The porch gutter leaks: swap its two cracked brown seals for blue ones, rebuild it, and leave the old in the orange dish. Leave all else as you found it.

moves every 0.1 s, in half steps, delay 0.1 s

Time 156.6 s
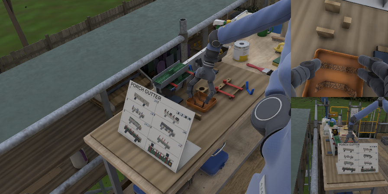C537 R545741547467589469422493562079t500449677i515549678m485551678e649605509

Rm500503500
hold
R503494496
R503482496
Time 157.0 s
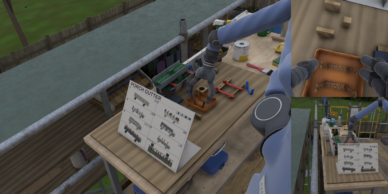C537 R545741547467589469422493562089t500443677i515555678m485555678e649605509

R508468499500502500500i500501500m500501500
R532466505500506500500
R559474512500510500500
R584484520500518500500
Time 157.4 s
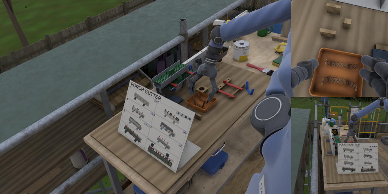C537 R550736548466589470424493565089t500443677i515555678m485555678e652602506

R597492524500524500500
R606498523500526500500
R606498523500526500500
R606498523500526500500
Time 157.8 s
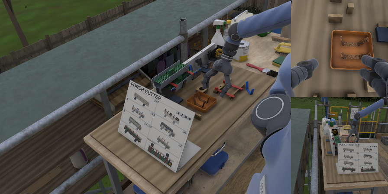C537 R570735554461589476436493577090t500443677i515555678m485555678e664599496

R606498523500528500500
R606498523500528500500
R605496525500526500500
R605496525500526498500
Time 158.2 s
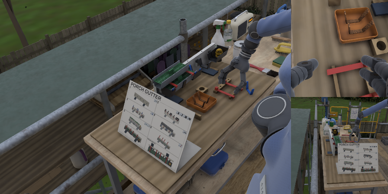C537 R593735560457589484453493588090t500443677i515555678m485555678e677600485

R604498523500526498500
R600500522502524498500
R590500521502520500500
R566506517500514500500
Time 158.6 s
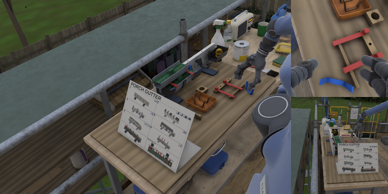C537 R616735565455589493470492595090t500443677i515555678m485555678e686602475

R539510508
R516508503500502498500
hold
hold
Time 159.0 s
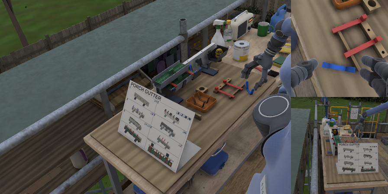C537 R624736568454589495475493597090t500443677i515555678m485555678e689604473

hold
hold
hold
R496498499
R494500499
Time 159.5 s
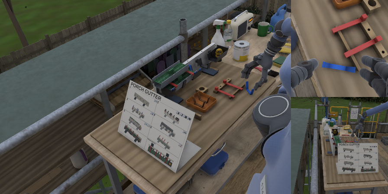C537 R624736568455589495475493597090t500443677i515555678m485555678e689603473

hold
hold
hold
R498506498500498500500
R498516498
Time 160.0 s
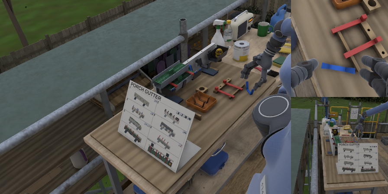C537 R623737568455589495475493596090t500443677i515555678m485555678e689604473

R498520498500498500500
R500516498
R500510498
R498504498
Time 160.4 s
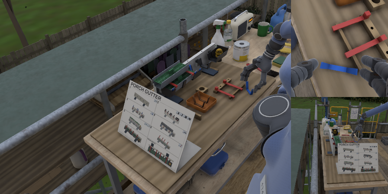C537 R623741568455589494474493596090t500443677i515555678m485555678e689606475

hold
hold
Rt500504500i500496500m500496500
Rt500505500i500495500m500495500
Rt500505500i500495500m500495500
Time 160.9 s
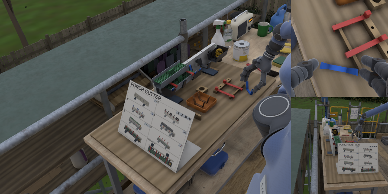C537 R623742568455589494474493596086t500445677i515554678m485554678e689606475

Rt500501500i500499500m500499500
Rt500505500i500496500m500496500
Rt500501500i500499500m500499500
Rt500504500i500496500m500496500
Rt500504500
Rt500505500i500496500m500495500
Rm500494500
Rm500495500
Rt500502500i500501500m500496500
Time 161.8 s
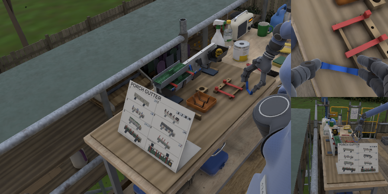C537 R623742568455589494474493596076t500450677i515546678m485551678e689606475

Ri500501500
Rm500497500
Rt500501500i500501500
hold
R500486498
R500468500i500501500
R498448500500496500500
R495432503500492500500
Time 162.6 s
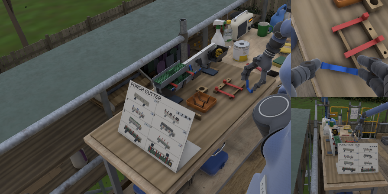C537 R623737568455589494473493596076t500450677i515547678m485550678e689605474

R490414515500488500500
R481404529500482500500
R470408548500478500500i500501500
R462422563498478500500i500500501
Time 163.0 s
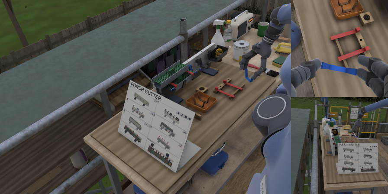C537 R621721571456589491465492593075t500450677i515547678m485548678e682594475

R455438576498478500500i500501500
R450456585500478500500i500499500e385488595
R447470591502478500500e376504602
R444482594500478500500e372522603
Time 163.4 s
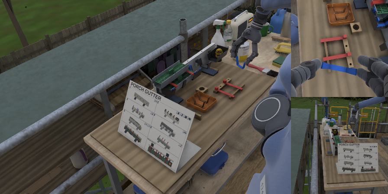C537 R611707589459589482448493585075t500450677i515547678m485548678e662586490

R444490594500478500500i500501500e366538604
R447496593502478500500i500499500e367554598
R452498583502480500500
R456500574502484500500
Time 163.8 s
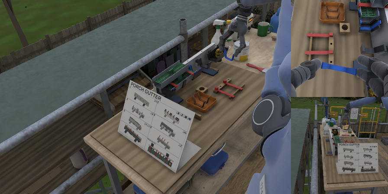C537 R599706610463589475434494575075t500450677i515547678m485548678e636589509

R461500569502484500500t500501500
R460500571502484502500e401586561
R460500571502486502500e412598555
R465500565502488500500e423612552
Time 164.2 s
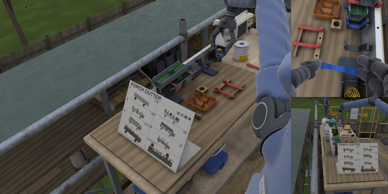C537 R590706626466589470425494566074t500450677i515546678m485548678e613601522

R468504560502490500500e434630548
R479522539i500502500
R492544513i500501500
R501548496
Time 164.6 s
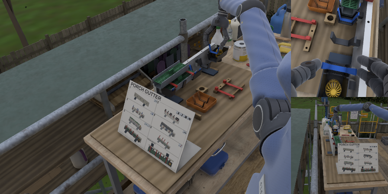C537 R584710637469589468421494561075t500451677i515547678m485548678e600619530

R503542494i500499500
R501526496
hold
hold
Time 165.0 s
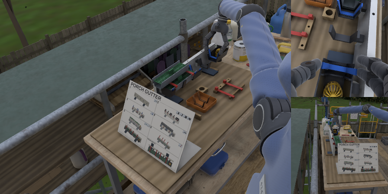C537 R584718637468589468422494562075t500451677i515547678m485548678e601624531

hold
R503500492500498500500
R504502490
R503504492
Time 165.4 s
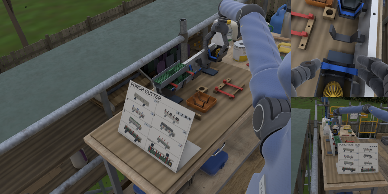C537 R585719637468589468421494561076t500450677i515547678m485550678e601624531

R501500494
R501502494
R501502494
R501504494
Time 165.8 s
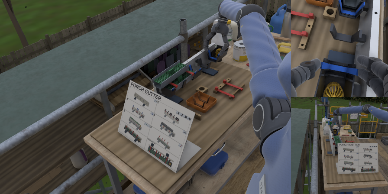C537 R585720637468589468421494561076t500450677i515547678m485550678e601625531

R501504496
R501506496
R501508494
Rt500501500m500499500
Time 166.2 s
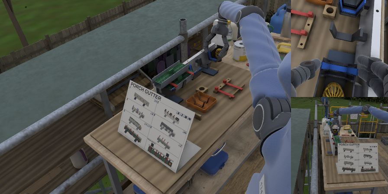C537 R585722637468589468421494561076t500449677i515547678m485550678e601626531

R503498492t500499500i500501500m500501500
Rt500497500i500503500m500503500
Rt500496500i500504500m500503500
Rt500496500i500505500m500504500
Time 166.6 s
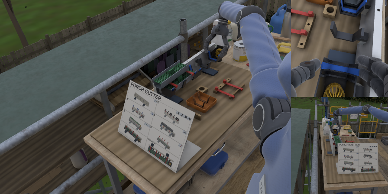C537 R585722637468589468421494561079t500448677i515548678m485552678e601626531

Ri500503500
Rm500504500
Rm500505500
hold
R499482496m500505500
R497462493t500502500m500502500
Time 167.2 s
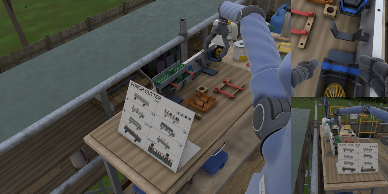C537 R585722637468589468421494561085t500445677i515551678m485553679e601626531

R490440486502500498500t500503500i500498500m500497500
R478426474505502495500t500505500i500496500m500493500
R458424459507504493500t500501500i500499500m500498500
R440436444508504491500i500501500m500499500
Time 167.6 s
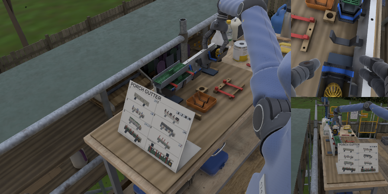C537 R583714635469590469421494561083t500447677i515551678m485554679e601613528

R429454436509502491500
R424470433509504491500
R422480431508504491500
R422484431508504491500e478444472
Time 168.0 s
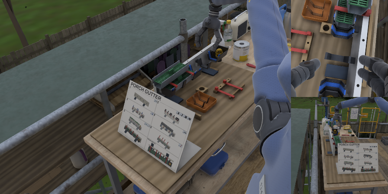C537 R567702622475594477423495563081t500448677i515550678m485552679e602588518

R422490431508504491500
R422492429508504491500
R422494431508504491500
R422496431510504489500
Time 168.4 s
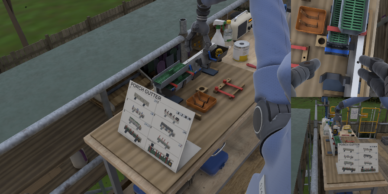C537 R550701608482597483425497566081t500448677i515551678m485552679e599573510

R422496431510504489500
R422494429508504491500
R422496429508504491500e457482491
R422498431508504491500e449482492
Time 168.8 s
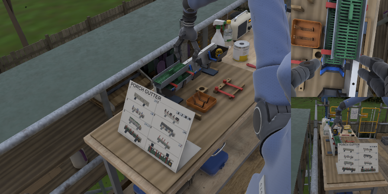C537 R533701593489599491427498568081t500448677i515551678m485552679e594565504

R420498430508504491500
R422496431508504491500
R426498433507502493500
R433500439505502495500e450500498
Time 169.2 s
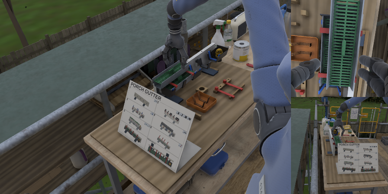C537 R515701579496600497429499570081t500448677i515551678m485552679e585559500

R451504454503502496500
R470506471
R488504486
hold
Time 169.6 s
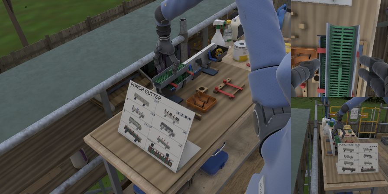C537 R504703569500600500430500571081t500448677i515551678m485552679e578557499

hold
hold
R501496496502500500500
hold
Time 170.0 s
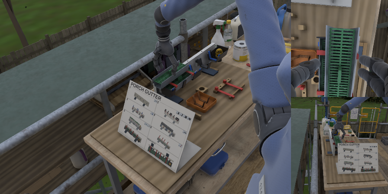C537 R503703569499600500430500571081t500448677i515551678m485552679e578557499

R502504498
R502516500
R502524502
R502524500
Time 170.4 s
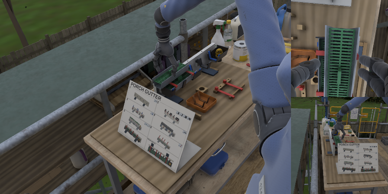C537 R503704569499600501430499571081t500448677i515551678m485552679e578558500

R500518498t500508500i500492500m500492500
R501512496t500504500i500497500m500497500
R503504496t500518497i500486498m500487498
Rt500499500i500500499m500495500
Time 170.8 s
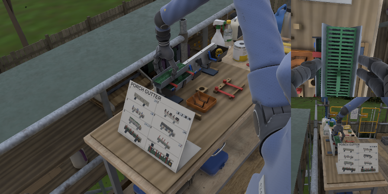C537 R503709569499600500430499571074t500451677i515547678m485548679e577561502

Rt500504500i500496500m500496500
Rt500521496i500484498m500484498
Rt500539489i500471495m500473494
Rt500544484i500466491m500467491
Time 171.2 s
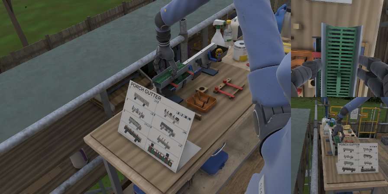C537 R503710569499600501430499571069t500454677i515545678m485545678e577561502

Rt500542485m500466491
Rt500542485i500464491m500465491
Rt500540486i500465491
Rt500540487i500466492m500466492
hold
R505494497t500538488m500467492
Ri500467492
hold
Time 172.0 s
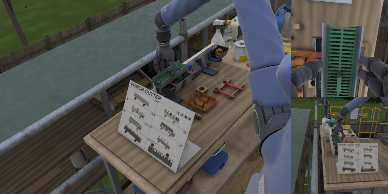C537 R503710569499600501430499571066t500457676i515545678m485545678e577561502

hold
R506482499e486500500
R513468506
R535466522
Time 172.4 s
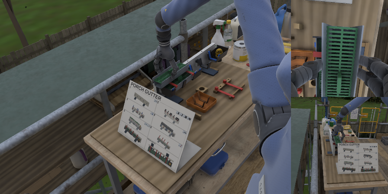C537 R504709569499600500430499571066t500457676i515545678m485545678e577560502

R560476542
R578484557
R585488564e512516512
R587492565e508518513
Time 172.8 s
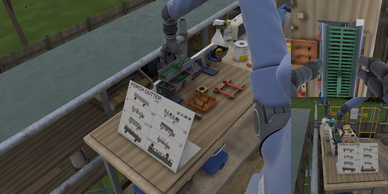C537 R513704576499600500430499571066t500457676i515545678m485545678e583559501

R587492563e509522518
R589494563e511526522
R589498565e508530526
R587500565e506534527
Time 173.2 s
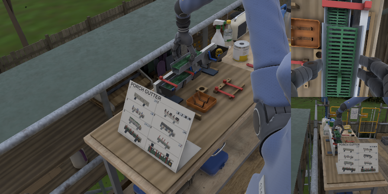C537 R533703592499600500429499571066t500457676i515545678m485545678e588561502

R587502565e503536529
R583506562
R578510555
R555518537
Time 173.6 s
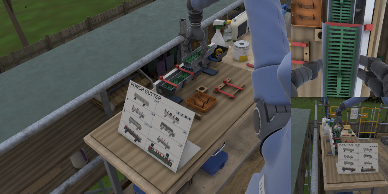C537 R550705605499600500429499571066t500457676i515545678m485545678e591566506

R531522519
R513514506
hold
hold
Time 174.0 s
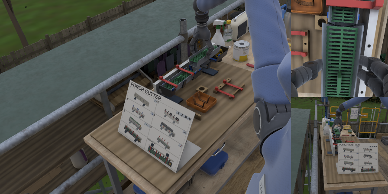C537 R560710613499600500430499571066t500457676i515545678m485545678e593571509

hold
hold
hold
R500496498
hold
